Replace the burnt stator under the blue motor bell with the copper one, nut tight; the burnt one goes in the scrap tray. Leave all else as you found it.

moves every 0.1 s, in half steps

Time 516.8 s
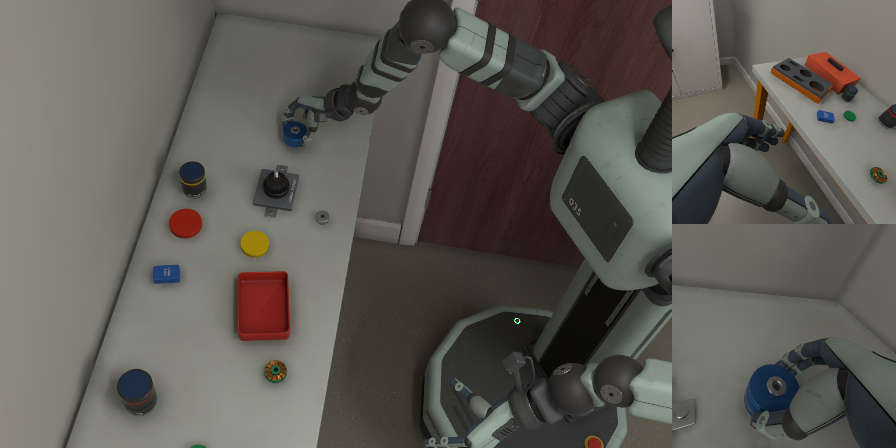C556 R496835535460588475447500585045t512510604i520567605m505568605r492536547e549729504 L555793366433554551539467586081t513510603i518411604m503411605r489410602e655729340

R502508499
hold
hold
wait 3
R504498498
hold
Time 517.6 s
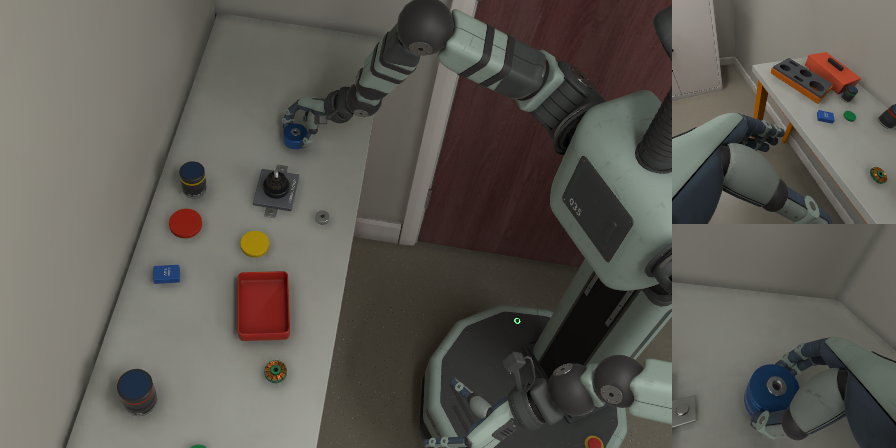C556 R496835535460588475447500585045t512510604i520567605m505568605r492536547e549730504 L555793366433554551539467586081t513510603i518411604m503411605r489410602e655729340

hold
hold
R503502501
R503506501
R503508501
R501508502
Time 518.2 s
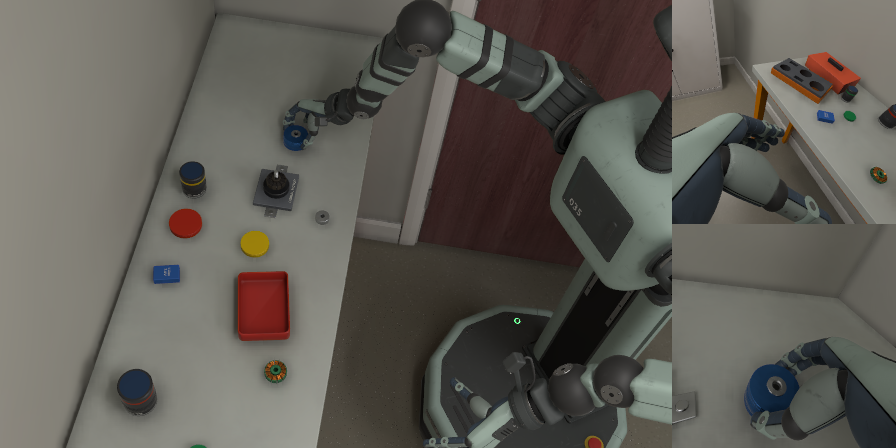C556 R496837535460588475447500585045t512510604i520567605m505568605r492536547e548732505 L555793366433554551539467586081t513510603i518411604m503411605r489410602e655729340

R500506500
R502506499
R503508501t502515498r500501500
R503498501
hold
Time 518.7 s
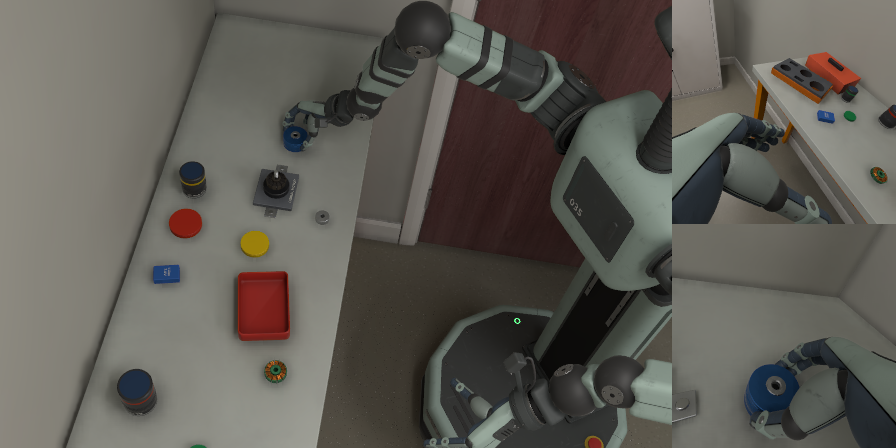C556 R496837534460588475447499585045t513509604i520567605m505567605r492536547e547733505 L555793365433554551539467586081t513510603i518411604m503411605r489410602e655729340

hold
hold
hold
hold
R503498501500502500500t500510499i499495500m500495499
